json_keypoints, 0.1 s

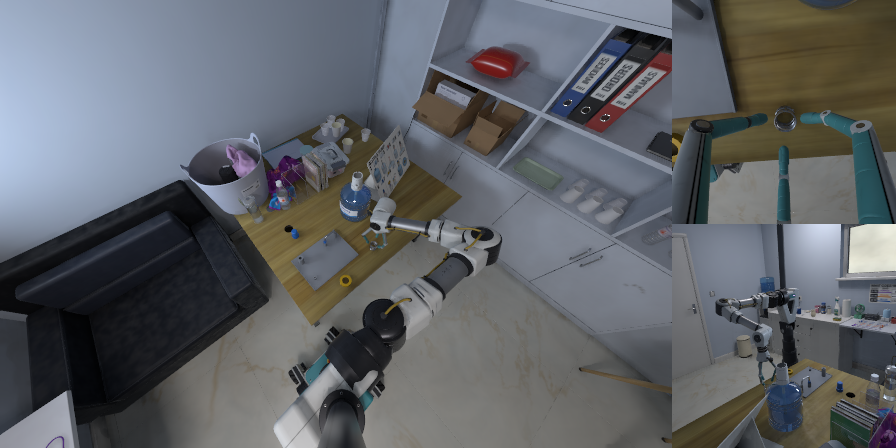R 321 -584 76, 0 0 -100, -62 -78 -1, 54, tips 0 -33 199, 29 17 199, -29 16 199. Base. Head -43 57. Camera 51 -60 1124, 39 -36 -84, -68 -73 0
{"arm": {"points": [320.3, -584.2, 195.7, 343.7, -554.9, 75.9, 297.9, -612.4, 75.5], "thumb": [0.0, -33.1, 199.3], "index": [29.0, 16.7, 199.3], "middle": [-28.6, 16.3, 199.3]}, "base": [0.0, 0.0, 0.000], "head": [-0.750, 1.001]}

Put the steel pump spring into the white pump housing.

{"arm": {"points": [321.8, -584.9, 173.9, 344.4, -556.2, 53.8, 298.6, -613.7, 54.0], "thumb": [0.0, -33.3, 199.3], "index": [29.3, 16.8, 199.1], "middle": [-28.1, 16.5, 199.0]}}
